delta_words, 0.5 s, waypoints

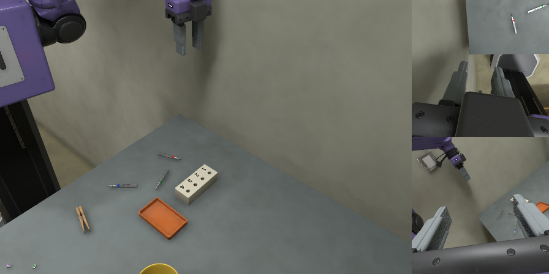R -410 319 462, 89 7 46, 41 32 -85, 94. L -30 371 767, 0 100 1, -79 1 -61, 38. Camera 646, 2 65 76, 100 -3 0

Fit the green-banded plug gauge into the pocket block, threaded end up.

R right 0 L left 54 down 120 near 161 tipaway 14 cw 28 tipright 1 close 10
